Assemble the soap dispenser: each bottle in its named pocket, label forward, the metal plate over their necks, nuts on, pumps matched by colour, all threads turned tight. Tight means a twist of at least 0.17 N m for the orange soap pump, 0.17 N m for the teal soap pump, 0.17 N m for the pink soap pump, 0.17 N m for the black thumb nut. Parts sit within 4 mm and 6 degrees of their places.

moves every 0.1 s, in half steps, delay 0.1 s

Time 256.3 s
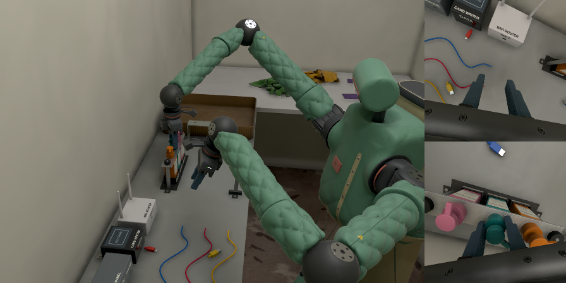C530 R462703600500600500526500404032e542610691 L485686512458591506499493600037e564657398

R503498499500618500500
R503498499500620500500
R503498499500620500500
R503498499500620500500
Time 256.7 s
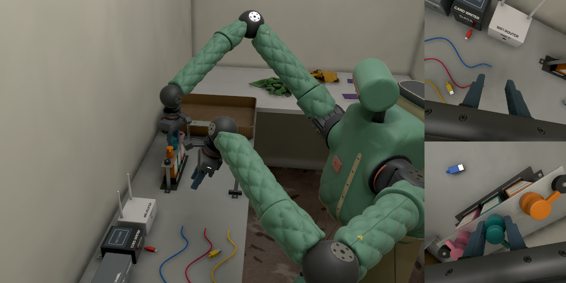C530 R462703600500600500444500417032e545599684 L485686512458591506499493600037e564657398

R503498499500620500500
R503498499500614500500
R503498499500608500500e494468444
R503498499500590500500e484502485
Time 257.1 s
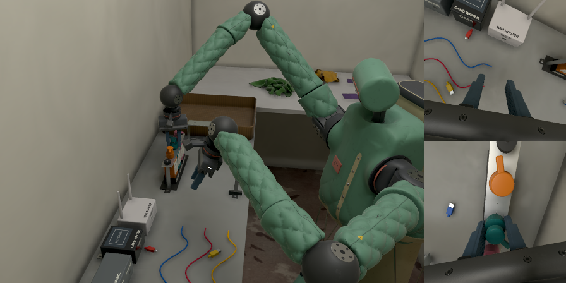C530 R462703600500600500401500489032e549588672 L485686512458591506499493600037e564657398

R503498499500568500500e476532518
R502498501500538500500e477532521
hold
hold
